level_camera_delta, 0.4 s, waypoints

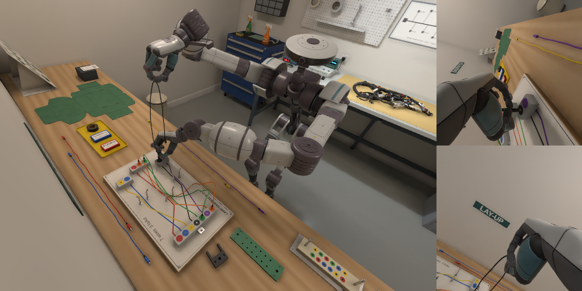R -187 321 659, -29 91 -31, -62 -42 -66, 0, tips 24 51 134, 28 65 135, 9 56 79. L -213 698 660, -45 79 -42, 73 6 -68, 0, tips 24 -48 133, 33 -65 136, 9 -54 91. Base. Camera 777, 7 67 74, 99 -11 0

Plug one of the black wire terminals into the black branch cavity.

R500500500500501499500t504522486i504481487m500500500 L500501500500500500501t503482490i499517489m500501494 B500500500
